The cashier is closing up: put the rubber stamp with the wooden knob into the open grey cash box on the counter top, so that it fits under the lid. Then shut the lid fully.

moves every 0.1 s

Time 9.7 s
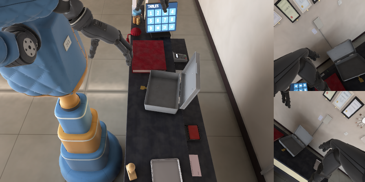C550 R478607375500600500600500500096t517487622i529606624m506607625r482607621e396552321 L515612459500600500400500500096t517513622i529394624m506393625r482393621e475591532

R498499501 L498499501
hold
Rr501490501
Rr504458495
Rr505437468
Rr503450449
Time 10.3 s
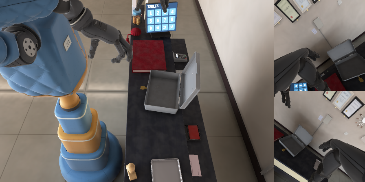C550 R478607375500600500600500500096t517487622i529606624m506607625r487549601e396552321 L515612459500600500400500500096t517513622i529394624m506393625r482393621e475591532

Rr501479455
hold
Rr500500493
Rr500500498
R500502497500502499500t500506502i499494501m500494500
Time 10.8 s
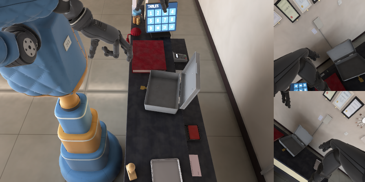C550 R478607375500600500600500499096t517487622i529606624m506607625r487540567e396552321 L515612459500600500400500500096t517513622i529394624m506393625r482393621e475591532

R501508491501505499500t500511502i499489501m500488500
R502515484502509499500t500512501i499489500m500488500
R504522477503513498500t500511500i500495500m500489500
R506527472503516497500t500503500i500495500m500495500
R506529469503518497500t500501500i500498500m500499500
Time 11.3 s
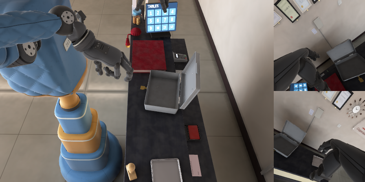C550 R481619363504600505597497477074t517501624i528592625m506591625r487540567e395557317 L515612459500600500400500500096t517513622i529394624m506393625r482393621e475591532

R506530468503518497500t500505500i500495500m500498500r500500499
R507531468503518497500t500502500i500499500m500499500
R507531468503519497500t500503500i500497500m500497500
R507531467503519497500t500499500i500501500m500499500
R506530467503519496500i500501500m500501500r500500501
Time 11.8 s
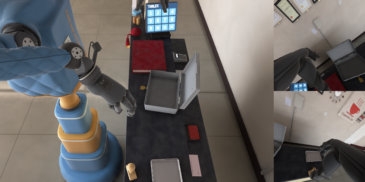C550 R487636345512599510583496445069t517504624i527589625m506589625r487540566e397565312 L515612459500600500400500500096t517513622i529394624m506393625r482393621e475591532

R506530468503519496500i500501500m500501500
R506531468503518497500
R507531468503518497500
R506533469503519497500
R504536471504519497500
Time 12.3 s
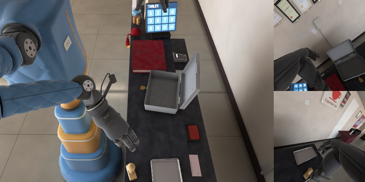C550 R491655327521597511559497419070t517504624i527590625m506590625r487540567e402578305 L515612459500600500400500500096t517513622i529394624m506393625r482393621e475591532

R502541475504518497500
R499546480503517497500
R495547487502515497500
R493545493501512498500
R493537498501508499500
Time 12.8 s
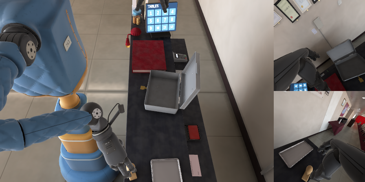C550 R491680318528595510534500406070t517504624i527590625m506590625r487540567e406602301 L515612459500600500400500500096t517513622i529394624m506393625r482393621e475591532

R494526502501505499500
R496514502500503499500
R497505502
hold
hold
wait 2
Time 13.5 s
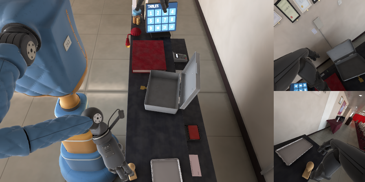C550 R490686319529595509531500405070t517504624i527590625m506590625r487540567e406610300 L515612459500600500400500500096t517513622i529394624m506393625r482393621e475591532

R498497501
R498496502
hold
R498497502
R498498501
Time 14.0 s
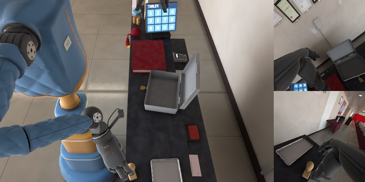C550 R489685319529595509531500405070t517504624i527590625m506590625r487540567e406609300 L515612459500600500400500500096t517513622i529394624m506393625r482393621e475591532

hold
Rt500501500i500498500m500498500
R500503502t500504500i499494500m500495500
R502509503m500495500
R504514504t500504500i499495500m500495500
R505517503t500504500i500495500m500495500
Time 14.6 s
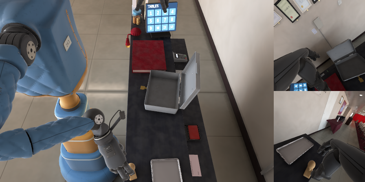C550 R491690319529595509531500405060t517507624i527584625m506585625r487540567e406617301 L515612459500600500400500500096t517513622i529394624m506393625r482393621e475591532

R505518504i500495500m500495500
R505517504t500504500i500495500m500495500
R504513503t500504500i500495500m500495500
R502509503t500504500i500495500m500495500
R500505502t500504500i500495500m500495500
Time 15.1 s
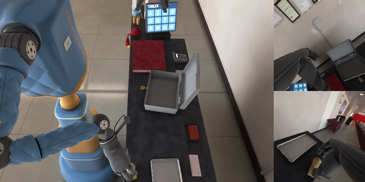C550 R494698321529595509531500405048t517513624i526577625m506577625r487540567e406629304 L515612459500600500400500500096t517513622i529394624m506393625r482393621e475591532

Rt500504500i500495500m500495500
Rt500504500i500495500m500495500
Rt500505500i500495500m500495500
Rt500505500i500495500m500495500
Rt500505500i500495500m500495500
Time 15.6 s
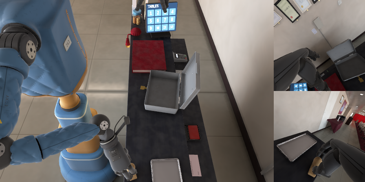C550 R494699321529595509531500405032t517520624i525568625m506569625r487540567e406630304 L515612459500600500400500500096t517513622i529394624m506393625r482393621e475591532

Rt500505500i500495500m500495500
Rt500505500i500495500m500495500
Rt499506500i500495500m500495500
R499498502t500504499i500498499m500498499
Rt501517495i499493497m500493496r500500498
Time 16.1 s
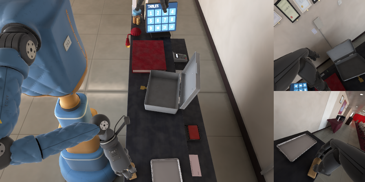C550 R494699321529595509531500405023t517524624i525563625m506563625r487540567e406630304 L515612459500600500400500500096t517513622i529394624m506393625r482393621e475591532

Rt503529490i499487495m500488494r500500497
Rt504533487i499484494m500485493r500500497
R499490501499498500500m500484493r500500497
R499480501498496501500t504532488i499483494m500483492r500500497
R501469504496493503500r500500497
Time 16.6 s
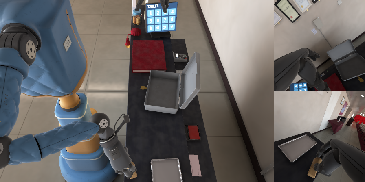C550 R494695321528596509534499406019t517527623i525563624m506564625r487540563e406627303 L515612459500600500400500500096t517513622i529394624m506393625r482393621e475591532

R503462509494490505500r500500497
R506462518492488505500
R510468527491486506500r500501497
R515478536491485506500 L499499502
R518487543491485506500
